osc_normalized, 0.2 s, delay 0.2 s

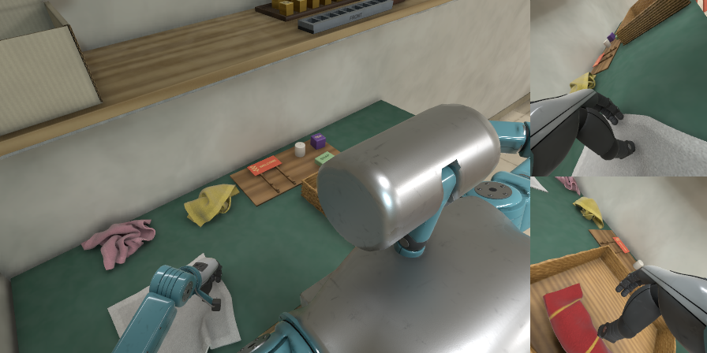R 403 -359 121, -4 -1 -100, 97 25 -4, 67, tips 15 6 125, 21 87 125, 4 88 125. L 429 206 22, 1 -1 -100, -71 71 -1, 43, tips 15 -17 124, 21 -76 125, 4 -76 125. Base. Camera -37 298 794, 64 -38 -66, -55 -83 -6

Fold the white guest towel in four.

[-0.010, 0.165, 0.008, -0.003, -0.017, 0.191, -0.17, 0.001, 0.021, 0.000, 0.000, -0.026, 0.000, 0.000, -0.042, -0.001, 0.013, -0.003, 0.047, 0.000, 0.000, 0.000, 0.11, -0.004, -0.008, 0.000, -0.001, 0.007, 0.000, -0.001, 0.013, 0.000, 0.000, 0.000, 0.000]
